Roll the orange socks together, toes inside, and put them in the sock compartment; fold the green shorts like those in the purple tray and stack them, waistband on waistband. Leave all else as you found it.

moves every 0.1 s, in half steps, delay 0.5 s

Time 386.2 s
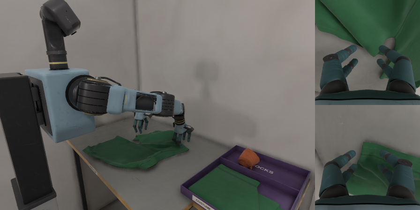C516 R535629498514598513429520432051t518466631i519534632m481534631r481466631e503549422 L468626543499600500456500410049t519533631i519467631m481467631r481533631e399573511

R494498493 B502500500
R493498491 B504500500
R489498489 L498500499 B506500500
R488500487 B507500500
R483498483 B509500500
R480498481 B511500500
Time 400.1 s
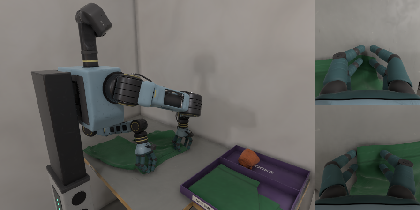C516 R535639500498600499413498450052t518467631i519536631m481537631r481467631e533552431 L485637443518594471427493432009t519513631i519487631m481481633r481512630e406597489

R498504499t500511498i500487497m500488497r500516497 Lm500501500
R496504499t500517496i500479494m500482495r500524494 Lm500492503
R494504498t500516497i500480495m500480495r500522494 Lm500490504
R494502498m500486497r500514496 Lm500492503
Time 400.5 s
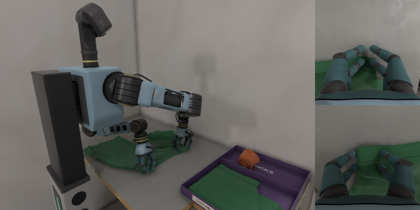C516 R535639501498600499413498450049t518467631i519533631m481532631r481467631e533552431 L485637443518594470427492432009t519513631i519487631m481491630r481512630e406597489

R493500495t500505500i500496500m500495500r500504500 Lm500494502
R493500495t500500501i500501502m500500501r500499502 Lm500496501
R493502495t500495502i500506503m500505502r500493503 Lm500496501
R493502497t500492503i500510504m500509504r500489504
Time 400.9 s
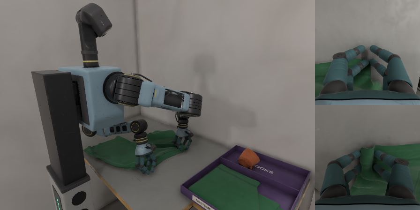C516 R535640501499600500413499450021t518480629i519518628m481519628r481484628e533552431 L484638443517594470427491432009t519513631i519487631m481494629r481513631e405597489

R491502496t500492502i500511503m500510503r500488503
R491502496t500497501i500508503m500508503r500494502
R491504496i500507503m500507503
R491506496t500503500i500499501m500500501r500504500
